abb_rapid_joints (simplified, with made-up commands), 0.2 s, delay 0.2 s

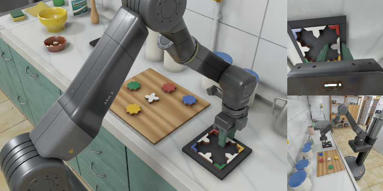R joints 6 54 77 0 49 -98, 611 -123 30, 0 0 -100, 100 3 0, 37. Torso joints 481. Base. Camera -22 -480 773, 49 60 -63, 76 -65 -2
MoveAbsJ [6.1,53.9,76.7,0.3,49.3,-98.1], v10, fine, tool0;
g_MoveTo 37.3;
Set_torso [480.7];
Set_base [0.0,0.0,0.0];

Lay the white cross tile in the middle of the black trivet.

MoveAbsJ [2.2,49.6,78.0,0.3,52.2,-87.6], v200, fine, tool0;
g_MoveTo 30.3;
Set_base [-0.1,-0.1,0.0];
